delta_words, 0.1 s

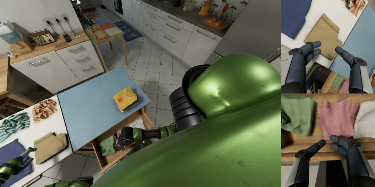R -140 812 52, -4 100 7, 77 -1 63, 12, tips 0 -15 145, 12 14 146, -12 14 146. L -636 653 -16, -28 85 45, 40 -32 86, 37, tips 0 28 145, 12 -26 147, -12 -26 146. Base. Camera 1620, 0 85 53, 100 0 0

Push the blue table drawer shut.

R left 1 up 18 near 16 tipaway 2 ccw 3 tipleft 1 open 1t500501500i500500500m500500500 L right 0 close 1t500499500i500501500m500500500 B500500500
